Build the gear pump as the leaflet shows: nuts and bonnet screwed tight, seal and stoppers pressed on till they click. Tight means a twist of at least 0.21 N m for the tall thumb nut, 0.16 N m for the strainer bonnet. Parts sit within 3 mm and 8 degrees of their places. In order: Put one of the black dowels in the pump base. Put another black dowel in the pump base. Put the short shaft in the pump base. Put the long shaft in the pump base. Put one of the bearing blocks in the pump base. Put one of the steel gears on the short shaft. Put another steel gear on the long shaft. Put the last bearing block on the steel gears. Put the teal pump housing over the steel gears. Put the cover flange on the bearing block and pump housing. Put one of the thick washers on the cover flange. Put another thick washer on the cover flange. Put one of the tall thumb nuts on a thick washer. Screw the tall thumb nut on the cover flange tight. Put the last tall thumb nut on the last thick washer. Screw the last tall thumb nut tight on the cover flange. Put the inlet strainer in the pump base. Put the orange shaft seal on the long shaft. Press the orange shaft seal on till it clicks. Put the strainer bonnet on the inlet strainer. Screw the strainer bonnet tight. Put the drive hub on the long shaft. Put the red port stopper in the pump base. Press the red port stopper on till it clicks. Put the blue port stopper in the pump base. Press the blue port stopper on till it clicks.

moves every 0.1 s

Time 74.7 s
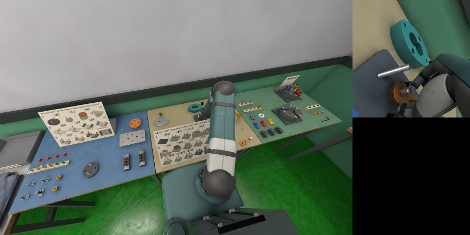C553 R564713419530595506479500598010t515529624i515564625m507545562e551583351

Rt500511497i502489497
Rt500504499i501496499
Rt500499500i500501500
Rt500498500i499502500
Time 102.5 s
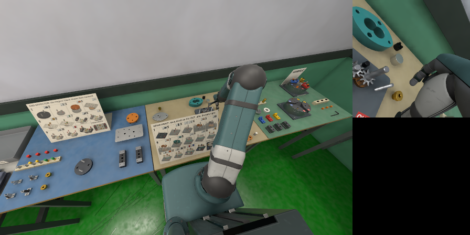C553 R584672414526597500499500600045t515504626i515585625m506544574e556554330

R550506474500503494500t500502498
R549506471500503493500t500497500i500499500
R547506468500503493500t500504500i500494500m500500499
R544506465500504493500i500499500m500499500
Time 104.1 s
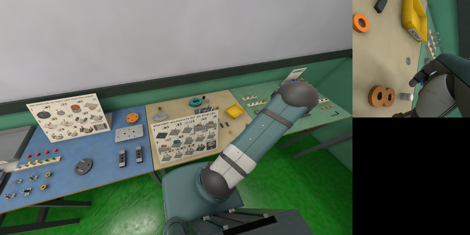C552 R637688357553584488522500598036t515511624i515582625m506543575e585558316

hold
hold
hold
R500516500
R500530500
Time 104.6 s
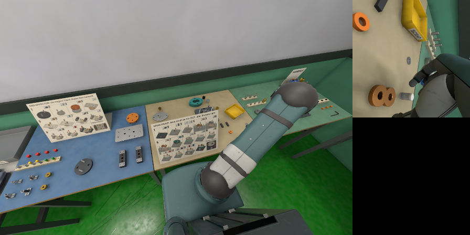C552 R638690357553584488522500598036t515511624i515582625m506543575e587560317

R500529500
R500518500
R499508499
hold
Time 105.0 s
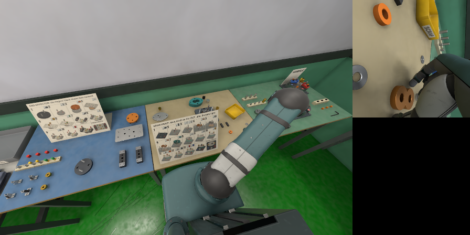C552 R638699357553584488522500598036t515511624i515582625m506543575e590567320

hold
Rt500505500i500495500
R499500500
hold
R499500501t500504500i500495500
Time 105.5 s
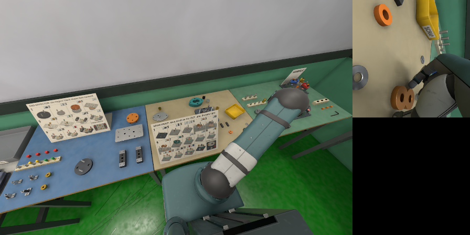C552 R637699357553584488522500598031t515515624i515579625m506543575e590567320

Rt500504500i500495500
Ri500495500
Rt501500500i500498500
Rt501507499i501493499m500500498
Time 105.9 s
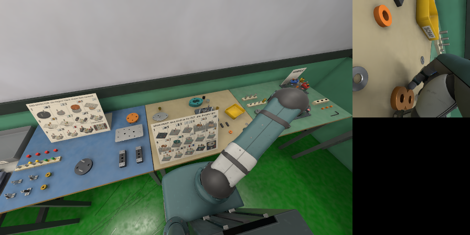C552 R637699357553584488522500598028t515517625i515576626m506543575e590567320

Rt501513498i501486498m500500497
Rt502517497i502483497m500500497
Rt501513497m500500497
Rt501512498i501489498m500500497
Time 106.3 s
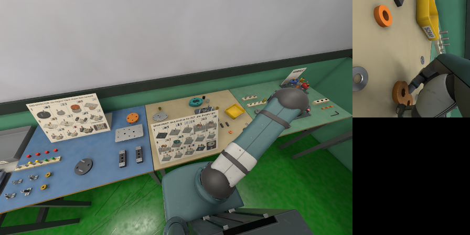C553 R637699357553584488522500598011t516528623i516565624m506543571e590567320

Rt500507499i500493499m500500497
Rt500508499i500492498m500500497
Rt500509498i501490497m500500497
Rt501510498m500500497
Rt500505499i501495499m500500497
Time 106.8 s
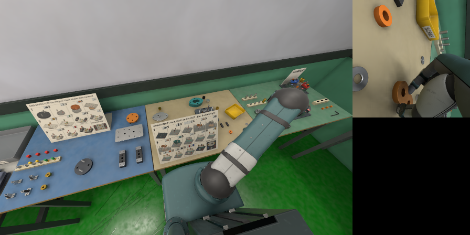C553 R637699357553584488522500598010t515528624i515564625m506543566e590567320

Rm500500497
Rm500501498
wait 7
R501500500501504504500
R502500500502508508500
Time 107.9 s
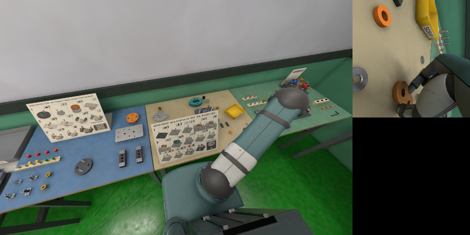C553 R637699357551585488524500597011t515528624i516565625m506544563e590567320

R503499500503511511500
R503499500504512512500t502506499i501494499
R503500500504512510500t502507499i501493499m500501499
R502500500503510508500
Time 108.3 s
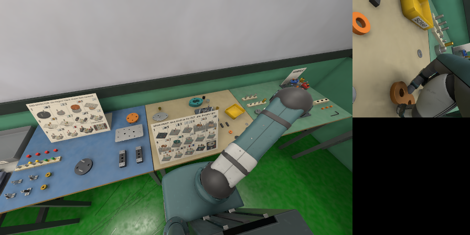C552 R637699357534593486540500592011t515528624i516564625m506545563e590565318

R501501500502505505500t501508498i500492498
Rt502510497i501491497
R500501499500500500500t502512497i501489497
Rt502514496i502488496
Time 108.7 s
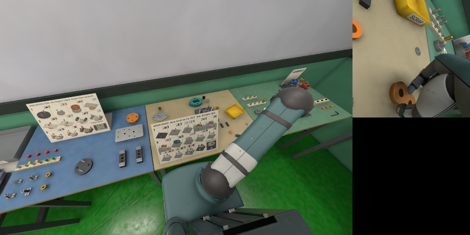C553 R637699357529594486544500590011t515528624i515564625m506545562e590565318

Rt501511497i501490497
Rt500503499i500496499
Rt500498500i500501500
Rt500497500i500502500
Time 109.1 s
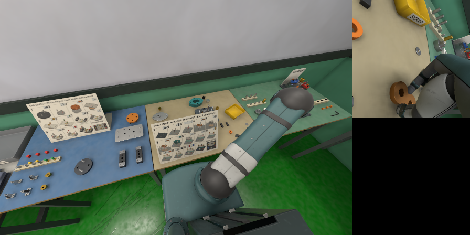C552 R637699357530594486544500590012t515527624i515564625m506545562e590565318

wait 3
Ri500502500
hold
hold
Rt500503501i500503501m500498512
hold
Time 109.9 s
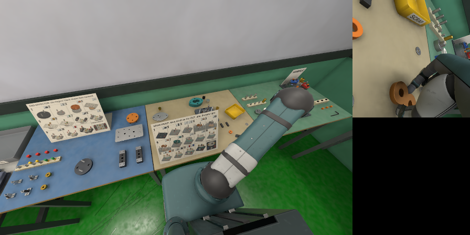C552 R637699357530594486544500590014t515526624i515567625m506544565e590565318

Rt500499501
Rt501505499i501494499m500501502
Rt501511497i501488497m500500497
Rt502515495i502484495
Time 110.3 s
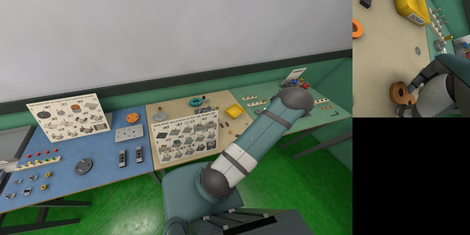C552 R637699357529594485544500590012t515527624i516565625m507543573e590565318

Rm500500497
Rt502516496i502486496m500500497
Rm500500497
Rm500500497
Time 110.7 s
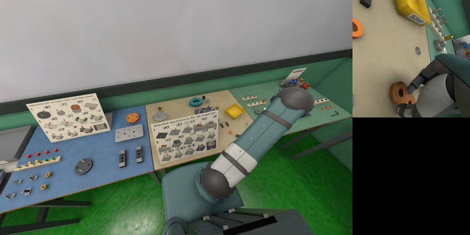C552 R638699357529594485544500590010t515528624i516563624m507543568e590565318

Rm500500497
hold
Rm500500497
R500499501
R500495501
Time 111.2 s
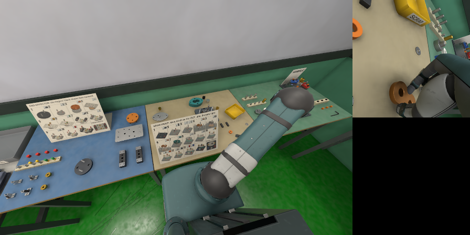C553 R637699357529594485544500590010t515529624i516564625m507543564e590565318

R497486507500499500500t501513497i501489497m500501498
R492476517500496500500t501507498i501494498
R487471528500494500500t500507498m500501499
R482473536500492500500t500508498i501492498m500501500
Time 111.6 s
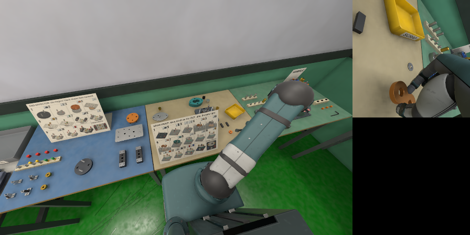C552 R634688366530594488538500593011t515528624i516565625m507544563e584559317

R478477540500491500500t500510497i501490497
R474479541500491500500t501512497i502488497
R471480541500491501500t501514496i502487496
R469482540500491501500t501515496i502485496
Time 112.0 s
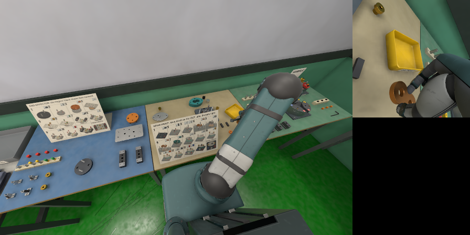C553 R622680383531595492524501597011t515529624i516564625m507545563e575555321

R467483539501490500500
R464484537501490500500
R462485535500491500500
R460486532500491501500
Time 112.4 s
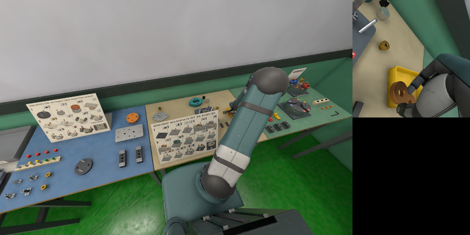C553 R607673399532595496510500600010t515529624i515564625m507545563e566552324

R457486531500491501500
R455488528500490500500
R454489526500490500500
R452491524500491501500
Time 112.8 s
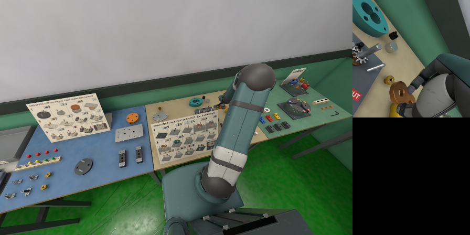C553 R588668411532595501495501600010t515529624i515564625m507545563e558551326

R451493521501491501500
R450495518501490500500
R453500515500491500500
R463506510500493501500
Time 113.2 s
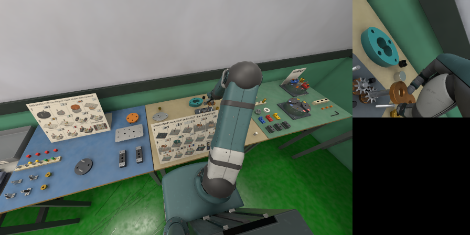C553 R569667418531595505481500598010t515529624i515564625m507545563e550551329

R476508506500496501500
R488504502500498500500
hold
hold
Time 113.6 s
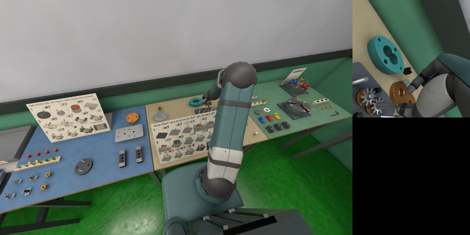C552 R564669419531595506479501598010t515529624i515564625m507545563e547552331

hold
R500505500501500500500
R500510499502500499500
R500512499
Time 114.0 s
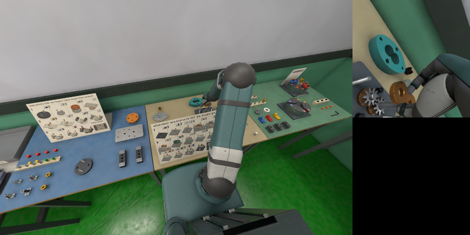C553 R564672419531595508478499598010t515529624i515564625m507545563e547553332

R499512500
R499515501
R500519500
R500521500500500500500
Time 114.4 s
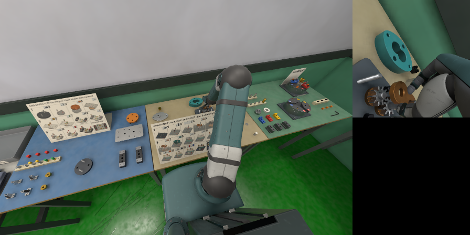C553 R564679419531595508478499598010t515529624i515564625m507545563e548557335

R500521500
R500520500
R500519500
R500511500
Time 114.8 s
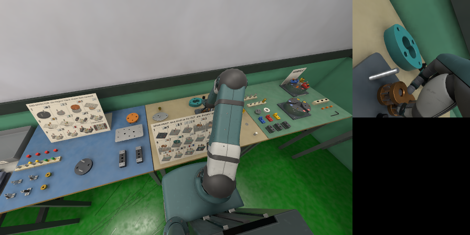C553 R564688419531595508478499598010t515529624i515564625m507545563e549563340

R500503500
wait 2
Rt500507498i501492498
Rt501500500i500499500
Rt500498500i500502500
Rt500497500i500503500
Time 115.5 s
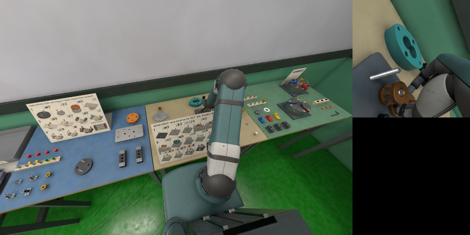C553 R564688420531595508478499598013t515527624i515565625m507545563e549564340

hold
hold
Ri500501500m500499502
Ri500501500m500499506
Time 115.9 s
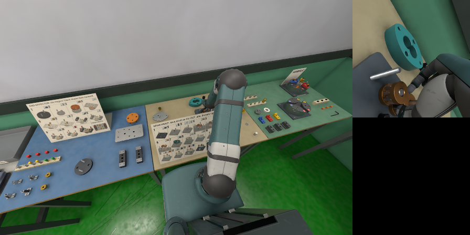C553 R564688419531595508478499598016t515525624i515568625m507544564e549564340

Ri500501500
Rt500499500i500501500m500500506
R500493500m499501504
R500479500
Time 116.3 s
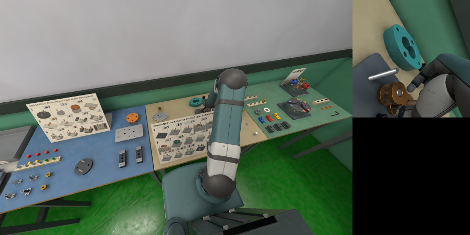C553 R564686419531595508478499598017t514525624i515569625m506544571e549563340

R500467500m500500502
R500460500m500500502
R500468500
R500484500m500500502
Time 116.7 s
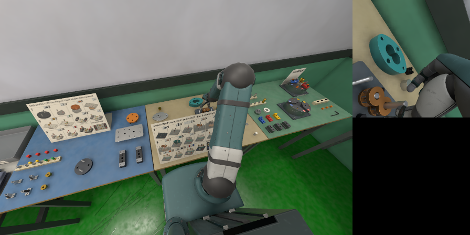C552 R564672420531595508478499598017t514525624i515569625m506544573e547554333

hold
Rm500499501
hold
Rt501499501i500502501m500500501
Rt500491502i501511502m499500509
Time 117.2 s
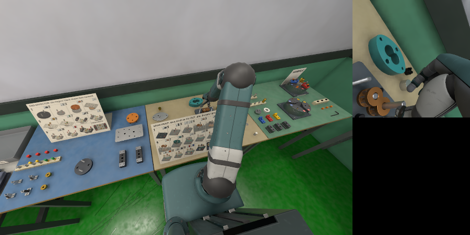C552 R564671420531595508478499598017t515524624i515570626m506543574e547553332

Rt500479502i500523501m498513533
Rt500470499i502529498m497541547
Rt501472497i502524497m499555540
Ri505514498m500545518
